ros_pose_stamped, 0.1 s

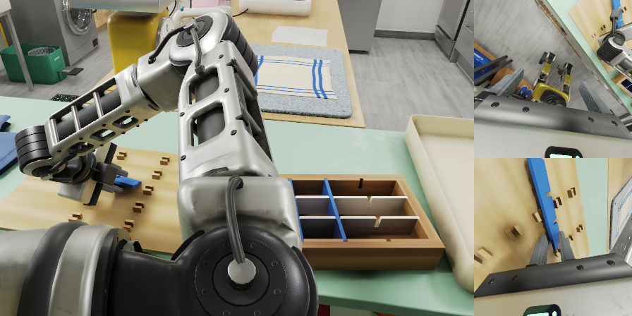R 506 -47 37, 58 -31 -75, 66 -35 66, 22. L 260 169 355, 0 0 -100, 29 -96 0, 110. Camera -95 -202 505, 81 -10 -58, -12 -99 1
right_pose: {position: {x: 0.5056, y: -0.0466, z: 0.0366}, orientation: {x: 0.802, y: 0.482, z: 0.182, w: 0.302}}
right_gripper: {position: 0.0221}
left_pose: {position: {x: 0.2600, y: 0.1694, z: 0.3555}, orientation: {x: 0.989, y: 0.148, z: 0.000, w: 0.002}}
left_gripper: {position: 0.1100}

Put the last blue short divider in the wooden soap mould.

right_pose: {position: {x: 0.5100, y: -0.0490, z: 0.0326}, orientation: {x: 0.802, y: 0.482, z: 0.182, w: 0.302}}
left_pose: {position: {x: 0.2599, y: 0.1694, z: 0.3555}, orientation: {x: 0.989, y: 0.148, z: 0.000, w: 0.002}}
